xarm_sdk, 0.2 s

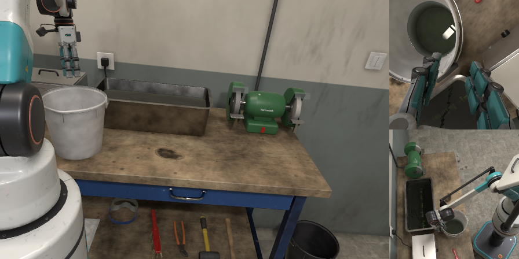R 396 532 264, -4 -20 -98, 21 96 -21, 48. Camera -55 -505 632, 66 58 -48, 69 -71 11
arm.set_servo_cartesian([396.0, 532.4, 264.4, -168.2, 0.3, 167.5])
arm.set_gripper_position(343)

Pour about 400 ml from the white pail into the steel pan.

arm.set_servo_cartesian([368.7, 540.7, 264.2, -167.4, 0.1, 170.0])
